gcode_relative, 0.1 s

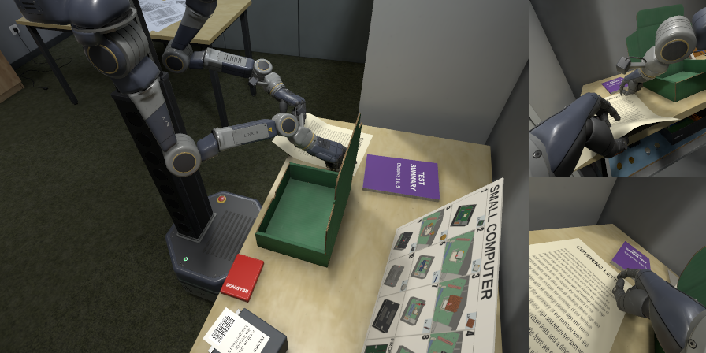R 512 51 -5, 17 12 -98, 97 15 19, 0, tips 33 78 94, 29 111 121, 6 40 64, -10 38 59, -22 37 54. L 348 150 44, 29 -49 -82, -93 6 -37, 18, tips 15 -24 123, 16 -70 125, 6 -44 71, -9 -40 63, -21 -39 57. Base. Camera 654 -724 786, -31 61 -73, 93 37 -9

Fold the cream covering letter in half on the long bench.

T2 G91 G1 X-0.1 Y-0.1 Z1.7 A0.0 B0.0 C0.0 S6.4
T2 M100 (thumb) 0.0 -4.3 -0.1
T2 M100 (index) 0.0 3.5 0.0
